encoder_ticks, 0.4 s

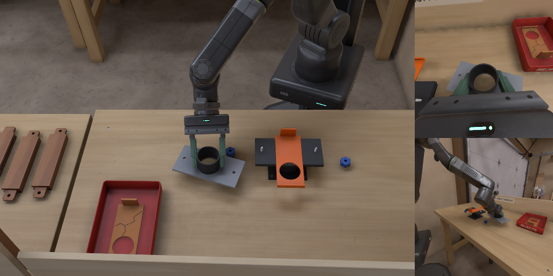R joints 20 37 84 63 38 90, 649 -116 67, 69 33 -64, 44 -90 0, 57. Torso joints 331. Base. Camera 1215 213 972, -55 -31 -78, -43 90 -6
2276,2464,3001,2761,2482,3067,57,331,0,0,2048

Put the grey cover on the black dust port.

2212,2330,3062,2688,2535,3153,47,331,0,0,2048
